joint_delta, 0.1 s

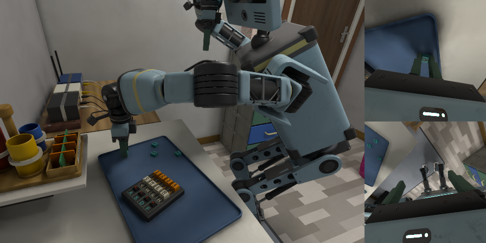R joints 154 2 -65 87 120 -115 98, 364 36 325, 0 0 -100, 0 -100 0, 110. L joints -31 135 52 80 110 -73 41, 605 366 19, 0 1 -100, 26 -97 -1, 18. Torso joints 268. Base. Camera 341 932 467, 11 -87 -48, -99 -14 2

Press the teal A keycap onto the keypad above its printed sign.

L505500501500502495500491 B500500500
